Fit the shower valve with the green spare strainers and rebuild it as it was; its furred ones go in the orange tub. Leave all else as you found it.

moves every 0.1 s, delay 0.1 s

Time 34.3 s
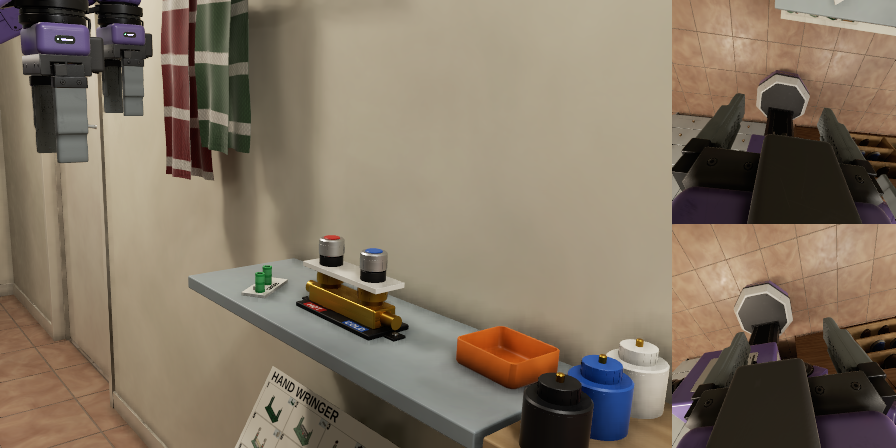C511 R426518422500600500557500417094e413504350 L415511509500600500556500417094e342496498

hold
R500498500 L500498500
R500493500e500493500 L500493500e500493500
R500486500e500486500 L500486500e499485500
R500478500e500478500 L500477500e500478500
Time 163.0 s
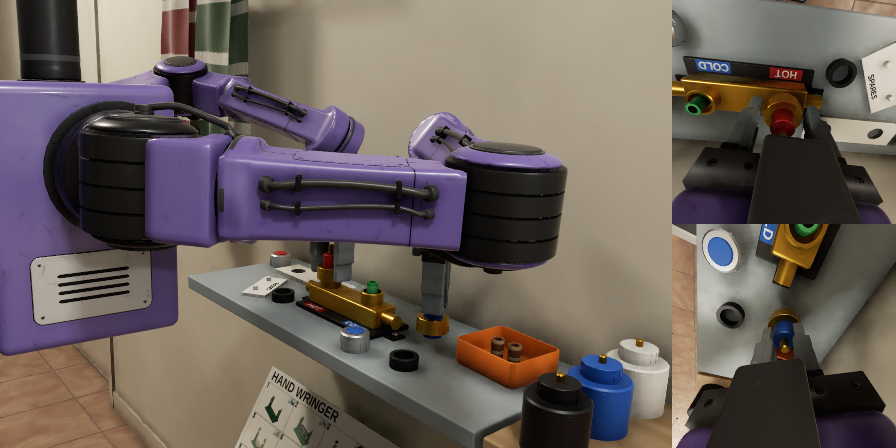C511 R535572459500600500536500593024e532520375 L499571496500600500429500570056e431497541

L500499500500433500500e500478490
L500499500500433500500
L499500500500433500500e501479488
L499500500500433500500
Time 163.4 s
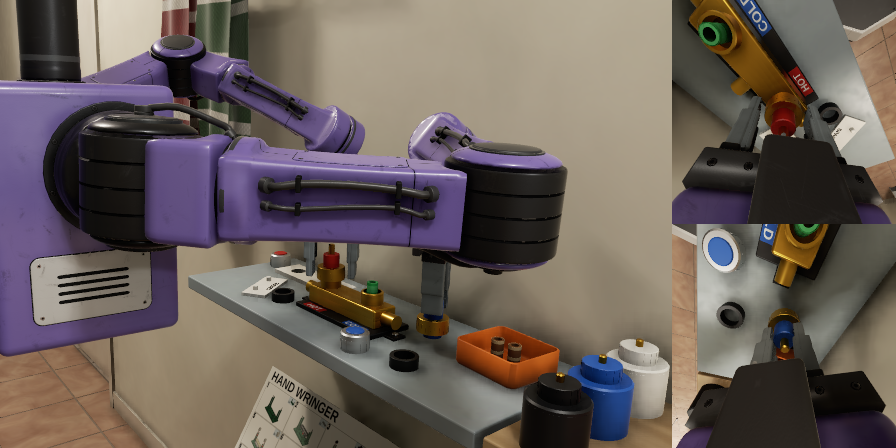C511 R535572459500600500536500593024e532520375 L499571496500600500400500495056e431489537

L500500500500433500500
L500499499500433500500e501476481
L500499500500433500500
L500499500500433500500
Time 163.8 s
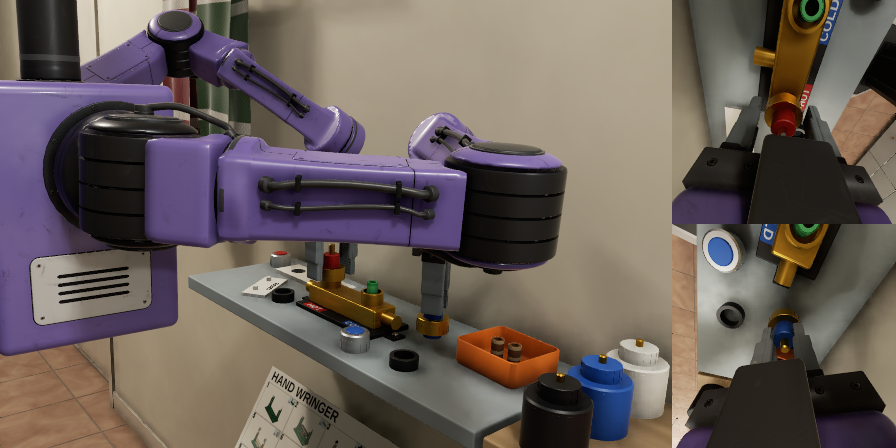C511 R535572459500600500536500593024e532520375 L499571496500600500437500422056e432480530

L500500500500434500500e501478477
L500500500499434500500
L499500500499433500500
L499499500500433500500e501479471
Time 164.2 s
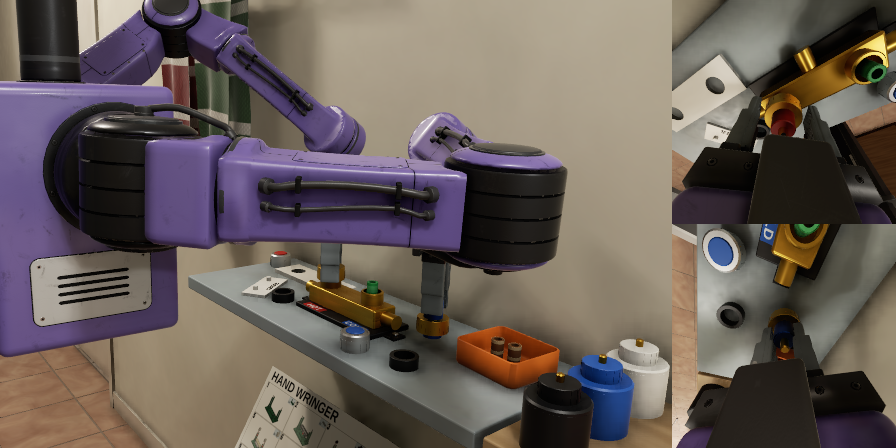C511 R535572459500600500536500593024e532520375 L499571496500600500515500401056e433472521

L499499499500433500500
L500499499500434500500
L500500500500433500500
L500500501500433500500e502488467
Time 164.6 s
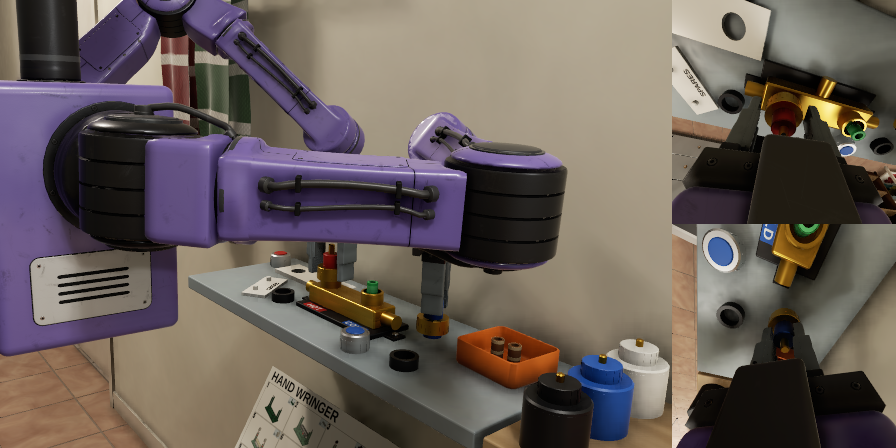C511 R535572459500600500536500593024e532520375 L499571496500600500583500445056e434465509

L500500500500433500500
L500500500500441500500
L500500500500480500500
L500500500500524500460e499503515
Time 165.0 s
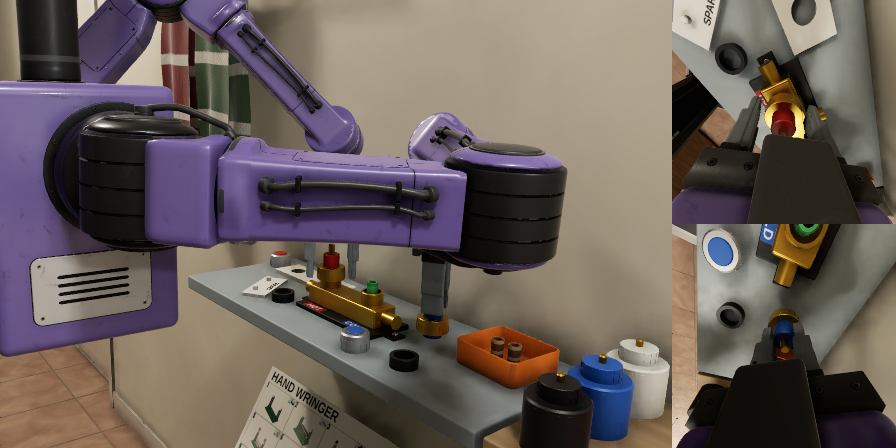C511 R535572459500600500536500593024e532520375 L499571496500600500600500509056e435462499

L499500500500556500460
L499500501500566500460
L500500501500568500490e498514536
L500500501500567500490
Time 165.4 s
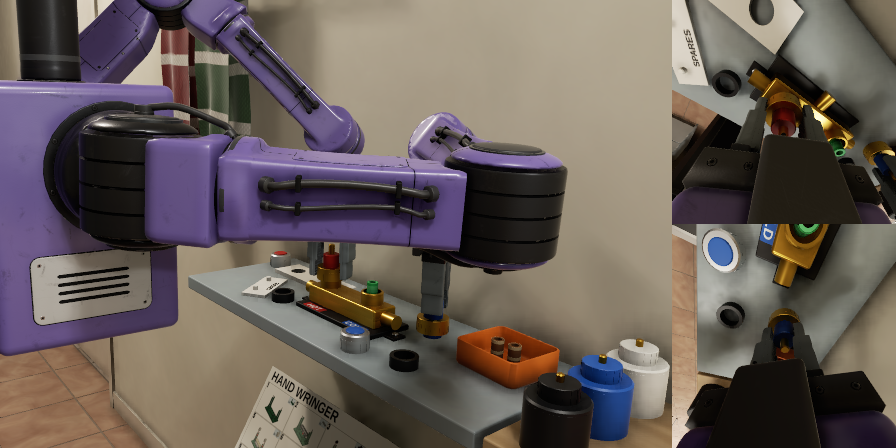C511 R535572459500600500536500593024e532520375 L499571496500600500580500440042e434466510

L500500501499567500490
L500500501500567500500e498520533
L500500500500567500500
L500500500500567500500
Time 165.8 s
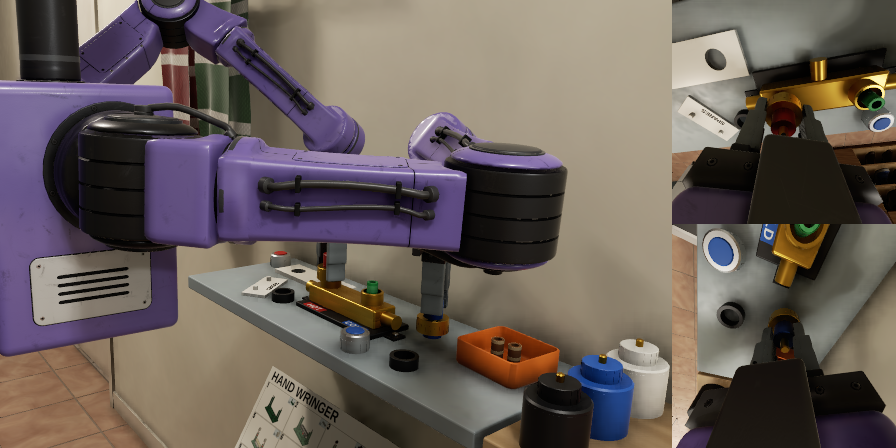C511 R535572459500600500536500593024e532520375 L499571496500600500509500400042e432472522

L501500500500567500500e500525527
L500500500500567500500
L500500500500567500500
L500500500500566500500e500525520
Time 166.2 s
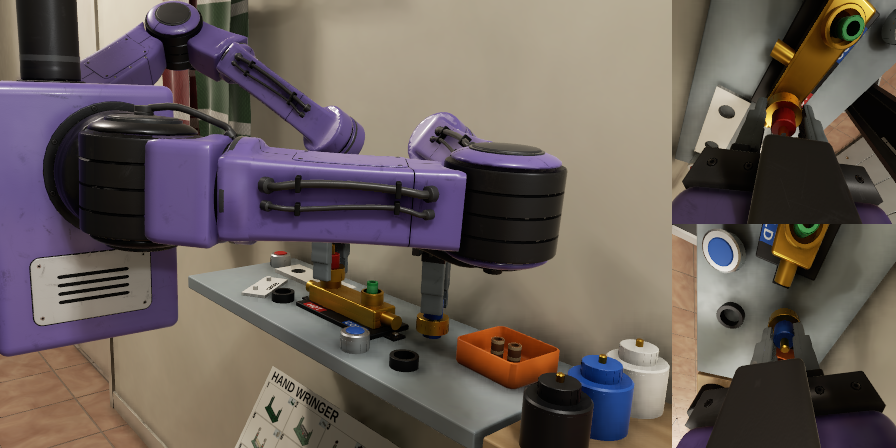C511 R535572459500600500536500593024e532520375 L499571496500600500432500426042e432481531

L500500499500567500500
L500500499500567500500e500527517
L500500499500567500500
L500500499500567500500e500526514
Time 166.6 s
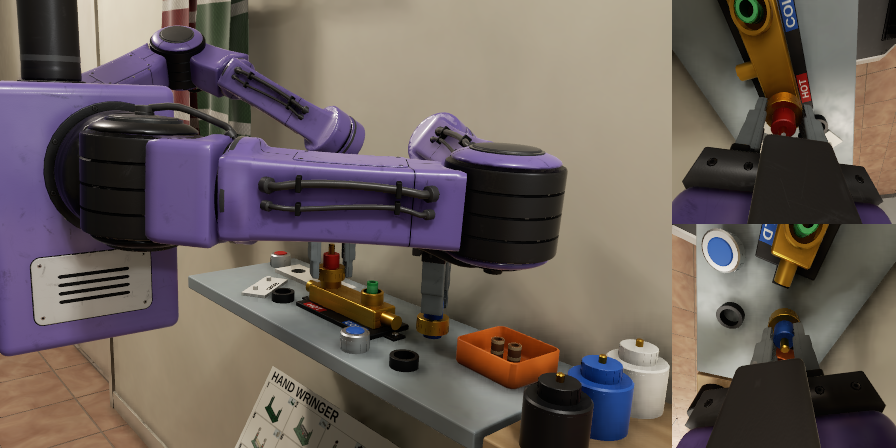C511 R535572459500600500536500593024e532520375 L499572496500600500400500500042e431490537

L500500499500567500500
L499500499500567500500e500524511
L499500499500567500500
L499500499500567500500e500524508
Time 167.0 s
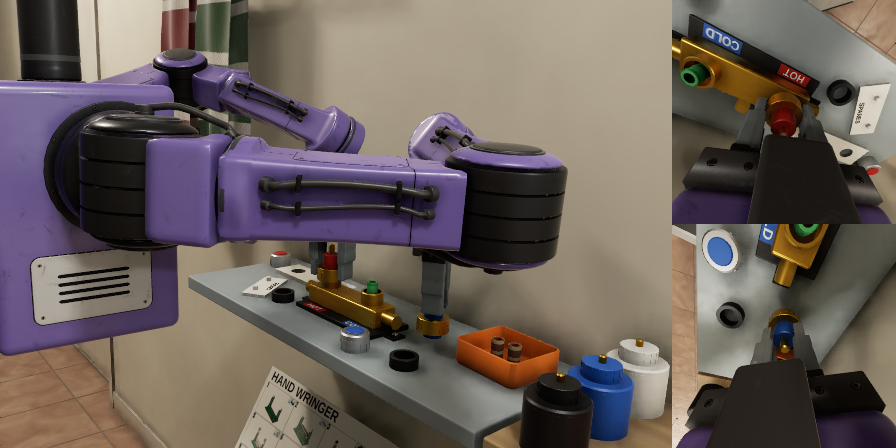C511 R535572459500600500536500593024e532520375 L500572496500600500433500574042e431498541

L499500499500567500500
L499500500500567500500e500523506
L499500500500567500500
L499500500500567500500e499522505
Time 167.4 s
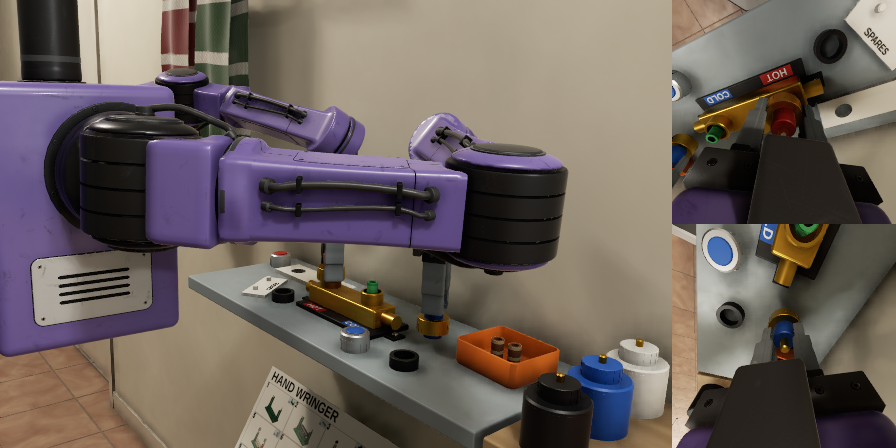C511 R535572459500600500536500593024e532520375 L500572496500600500510500600042e431506544

L499500500500567500500
L499500500500563500500e500522503
L499500501500544500500
hold
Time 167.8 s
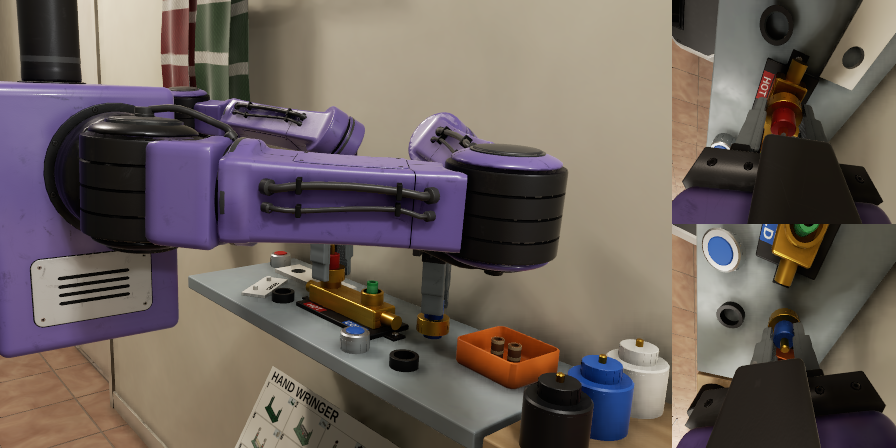C511 R535572459500600500536500593024e532520375 L500572496500600500575500566042e431513545

L499500501500506500500
hold
hold
L499500501500476500513
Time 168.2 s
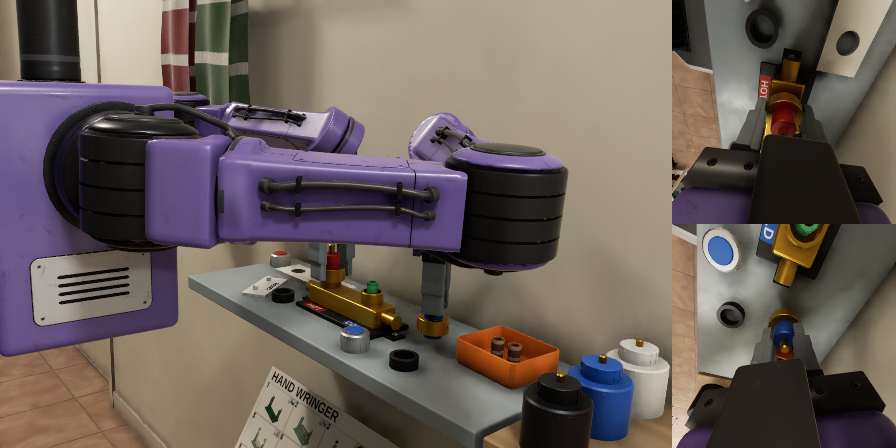C511 R535572459500600500536500593024e532520375 L500572496500600500579500562042e431514545

L499500501500453500500e499484499
L499500501500436500500
L499499499500433500500e500481497
L500499499500433500500
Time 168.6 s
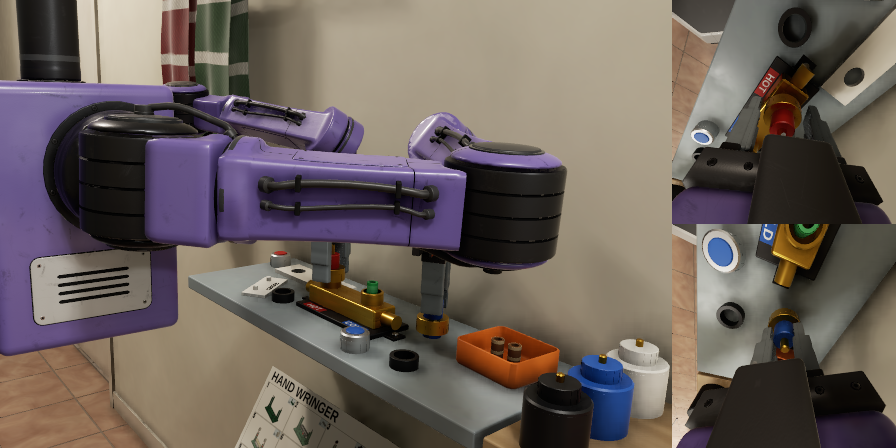C511 R535572459500600500536500593024e532520375 L499572496500600500525500597055e431507544

L500500500500433500500
L500500501500433500500e500478494
L499500500500433500500
L500499499500433500500e501479492
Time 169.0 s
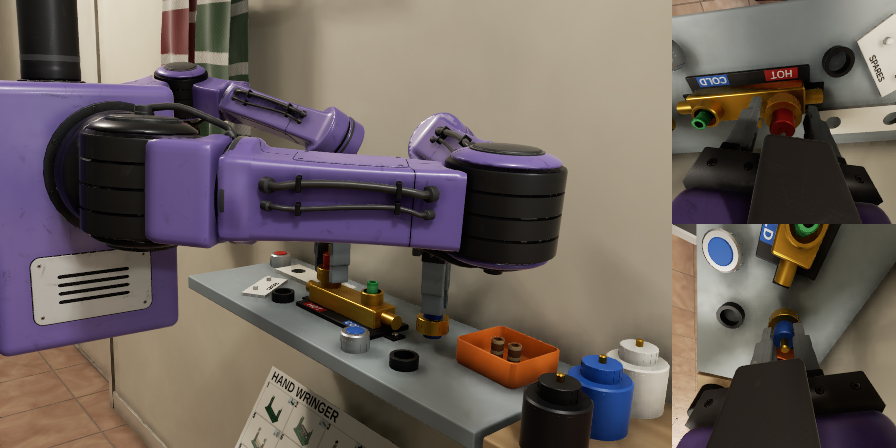C511 R535572459500600500536500593024e532520375 L499572496500600500445500583055e431500542

L500499500500433500500
L500499500500433500500e501478490
L500500500500433500500
L499500500500433500500
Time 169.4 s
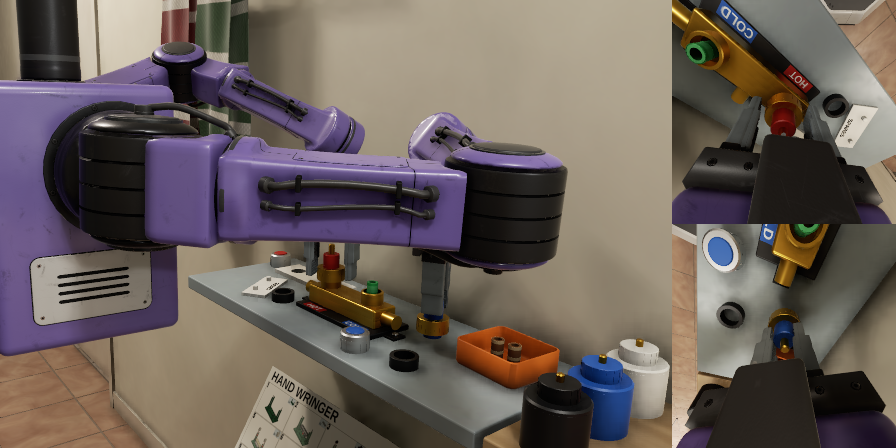C511 R535572459500600500536500593024e532520375 L499572496500600500401500515055e431492538

L500500500500433500500e501477485
L500499500500433500500
L500499500500433501500e501478483
L500499500500433500500
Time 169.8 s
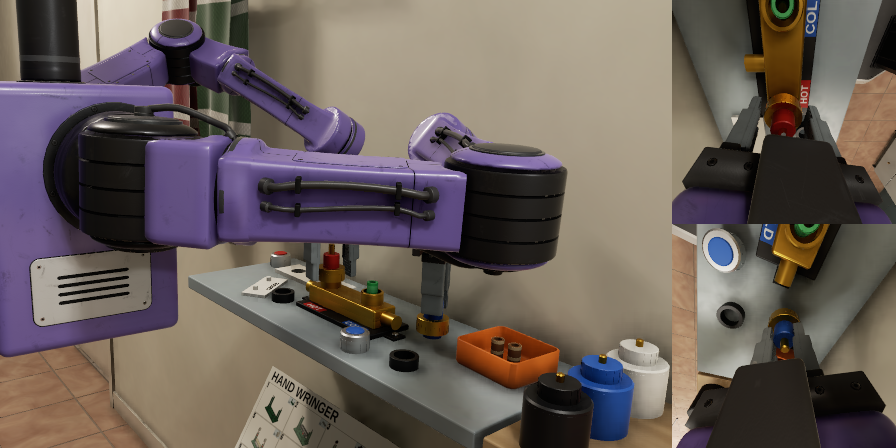C511 R535572459500600500536500593024e532520375 L499572496500600500422500437055e432483532

L499500500500434500500e501477480
L499500500500434500500
L499500500500433500500
L500499500500433500500e501479473
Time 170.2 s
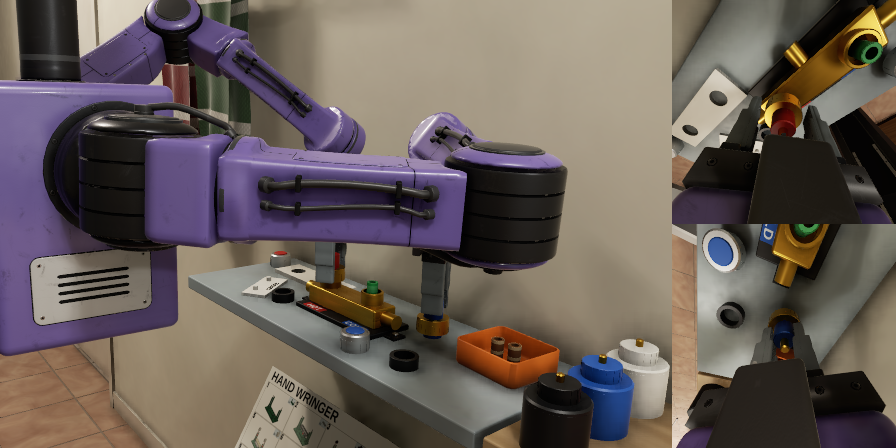C511 R535572459500600500536500593024e532520375 L499572496500600500494500400055e433474524

L500499500500433500500
L500499500500434500500
L500500500500433500500e502483468
L500500500500433500500
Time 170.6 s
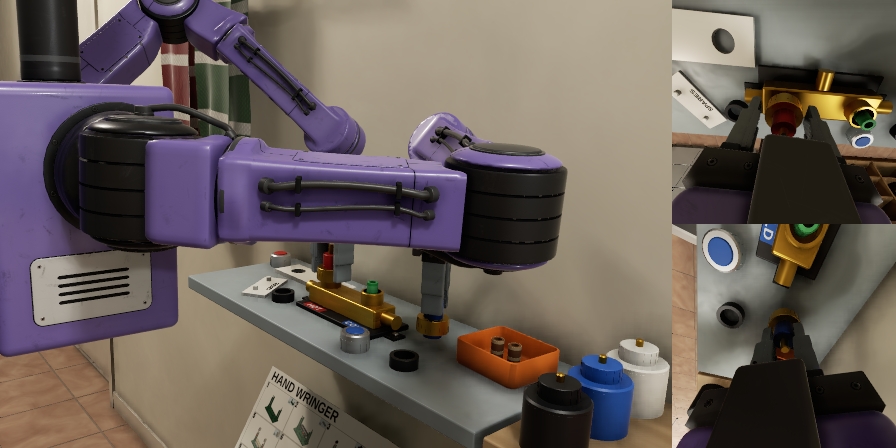C511 R535572459500600500536500593024e532520375 L499572496500600500570500428055e434467513

L500500500500433500500
L500499500500434500500e502488466
L500499500500441500500
L500500500500480500500
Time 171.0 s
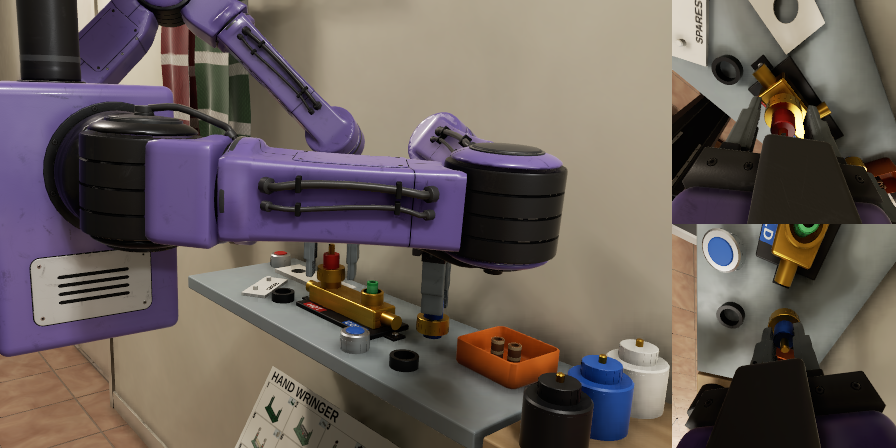C511 R535572459500600500536500593024e532520375 L499572496500600500600500502055e435463501

L499500500500524500460e499504514
L499500500500556500460
L500500500500566499460
L500500500500567500490e498514537
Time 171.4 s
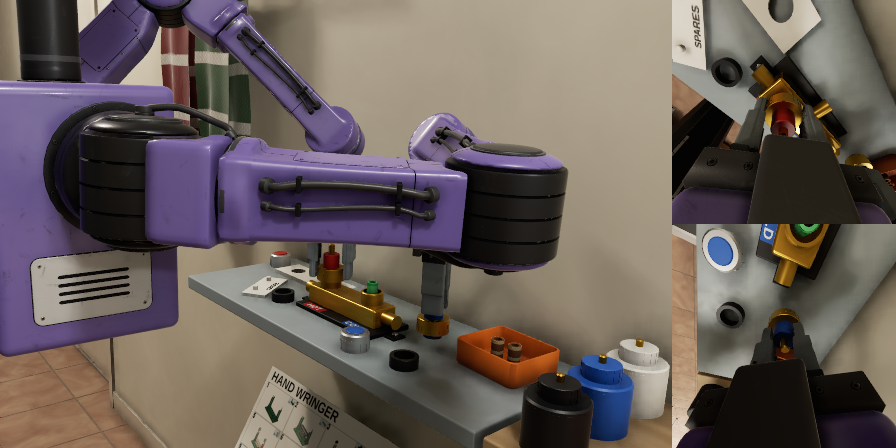C511 R535572459500600500536500593024e532520375 L499572496500600500591500458043e434465508

L500500500499567500490
L500500500499567500490
L500500500499567500500
L500500500499567500500e497522531
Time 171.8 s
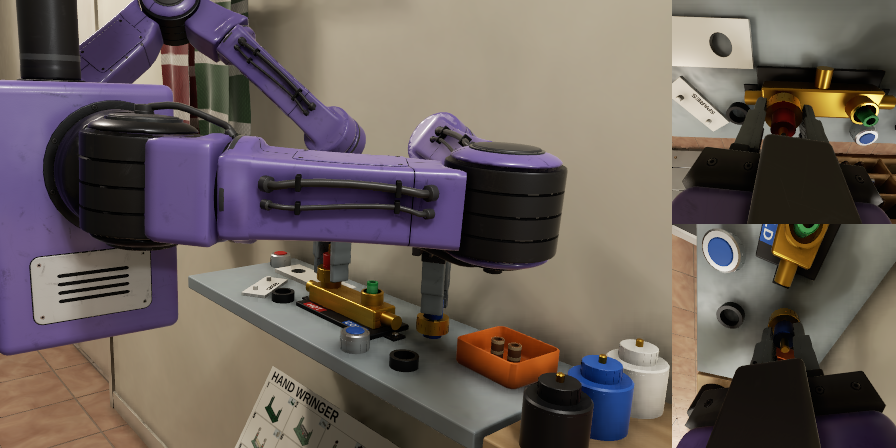C511 R535572459500600500536500593024e532520375 L499572496500600500530500404043e433471520

L500500500499567500500
L500500500499567500500e498526529
L500500500499567500500
L500500500499566500500e499527524
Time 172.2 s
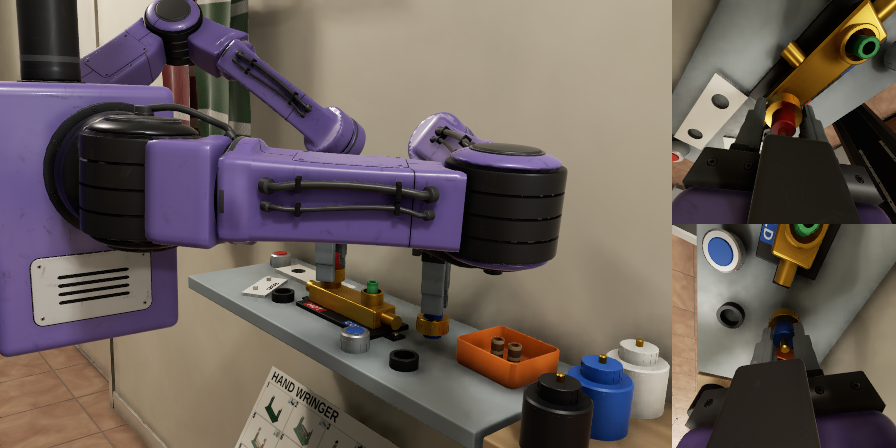C511 R535571459500600500536500593024e532520375 L499572496500600500449500414043e432479529

L500500500500566500500
L500500500500567500500e500526519
L500500500500567500500
L500500500500567501500e500526515
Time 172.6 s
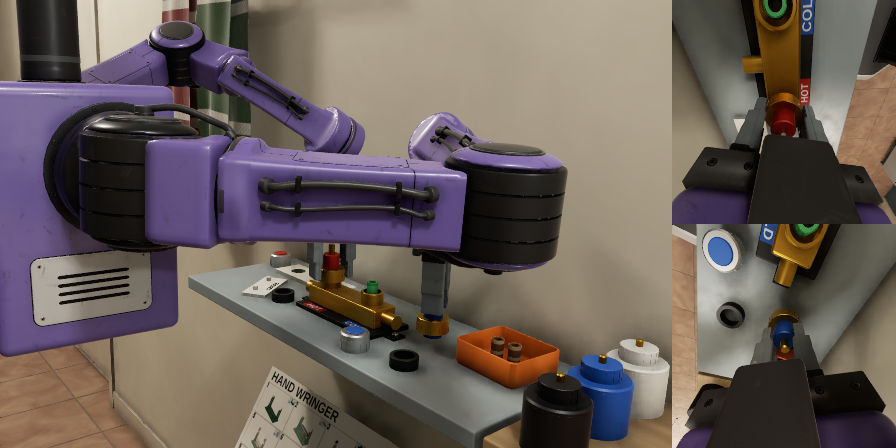C511 R535571459500600500536500593024e532520375 L499572496500600500402500479043e431488536

L500500500500567501500
L500500500500567501500
L500500500500567500500e500524510
L499500500500567500500
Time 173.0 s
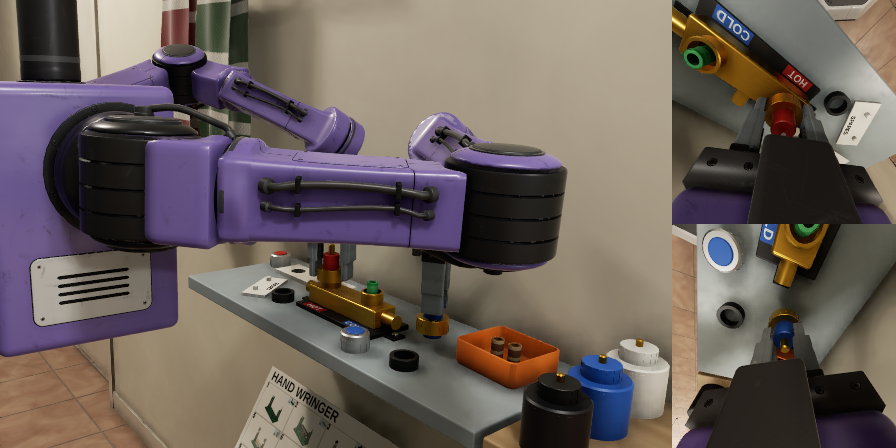C511 R535572459500600500536500593024e532520375 L499572496500600500419500558043e431496541

L499500500500567500500e501526508
L499500500500567500500
L499500500500567500500
L499500500500567500500e501521504
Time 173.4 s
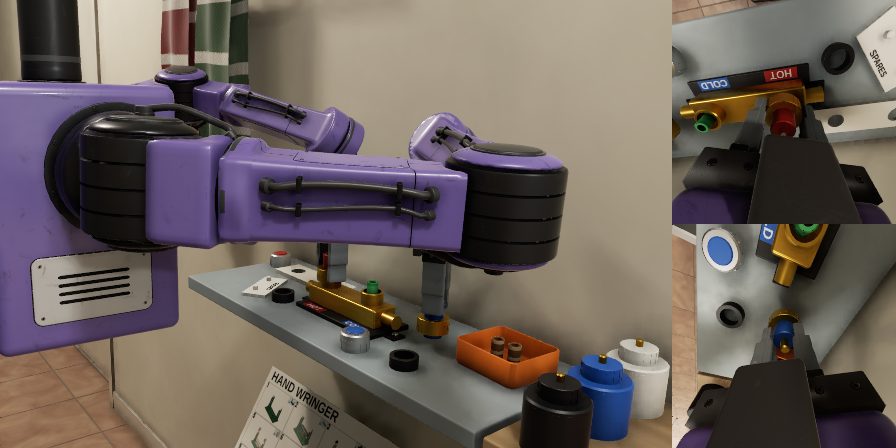C511 R535572459500600500536500593024e532520375 L499572496500600500489500599043e431505543

L499500500500567500500
L499500500500567500500e502523502
L499500500500563500500
L499500500500544500500
